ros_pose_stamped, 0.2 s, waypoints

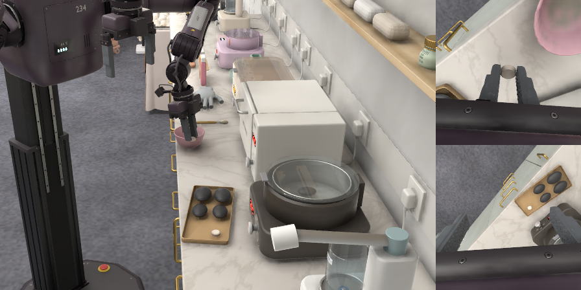R 500 -109 441, 0 0 -100, 0 100 0, 110. L 358 246 87, 22 2 -97, -8 100 0, 21. Camera 1432 -926 865, -57 69 -45, 77 64 1
right_pose: {position: {x: 0.4998, y: -0.1093, z: 0.4411}, orientation: {x: 0.000, y: -1.000, z: 0.000, w: 0.001}}
right_gripper: {position: 0.1100}
left_pose: {position: {x: 0.3580, y: 0.2462, z: 0.0869}, orientation: {x: -0.041, y: 0.993, z: 0.004, w: 0.112}}
left_gripper: {position: 0.0207}

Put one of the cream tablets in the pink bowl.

right_pose: {position: {x: 0.4997, y: -0.1094, z: 0.4412}, orientation: {x: -0.001, y: -1.000, z: 0.000, w: 0.000}}
left_pose: {position: {x: 0.3217, y: 0.2834, z: 0.0871}, orientation: {x: -0.041, y: 0.993, z: 0.004, w: 0.111}}
left_gripper: {position: 0.0129}
